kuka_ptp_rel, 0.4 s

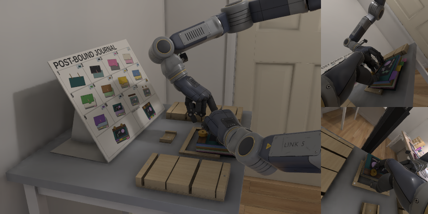R joints 6 74 -97 48 112 -97 -128, 447 -40 55, -1 0 -100, -98 18 1, 36, tips 15 34 123, 24 90 125, 6 81 125, -10 40 65, -21 39 59. L joints 88 50 -137 99 -5 24 36, 375 50 55, 37 -61 -70, -36 60 -72, 11, tips 16 -34 123, 23 -61 125, 6 -60 125, -10 -40 66, -21 -39 60. Torso joints 601. Base. Camera 281 813 414, 30 -89 -34, -95 -31 -3

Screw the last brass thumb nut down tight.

R: PTP_REL {A1 -0.11, A2 -0.02, A3 0.01, A4 -0.27, A5 0.01, A6 -0.07, A7 -0.15}
R: GRIP(6.7)
R: SET_thumb({thumb_x 0.3, thumb_y 7.1, thumb_z -2.2})
R: SET_index({index_x -0.2, index_y -4.9, index_z 0.6})
R: SET_middle({middle_x 0.4, middle_y -3.6, middle_z -0.5})
R: SET_ring({ring_x 0.0, ring_y 0.0, ring_z -2.4})
R: SET_little({little_x 0.2, little_y 0.0, little_z -1.6})
L: PTP_REL {A1 -0.14, A2 -0.02, A3 0.10, A4 -0.10, A5 0.02, A6 0.00, A7 0.07}
L: GRIP(41.7)
L: SET_thumb({thumb_x -1.8, thumb_y -0.3, thumb_z -0.2})
